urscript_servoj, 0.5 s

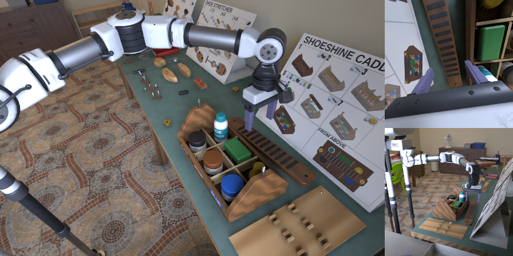R joints -14 95 97 74 83 85 36, 805 -242 86, 0 0 -100, -99 11 0, 76. Torso joints 591. Base. Camera 369 -539 514, 41 63 -66, 79 -61 -9
servoj([-0.2375, 1.6603, 1.6967, 1.2987, 1.4489, 1.4787, 0.6286])
rq_move(80)
set_torso([0.591])
set_base([0.000, 0.000, 0.0000])

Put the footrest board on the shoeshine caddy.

servoj([-0.1540, 1.5714, 1.7565, 1.2279, 1.5063, 1.4000, 0.6099])
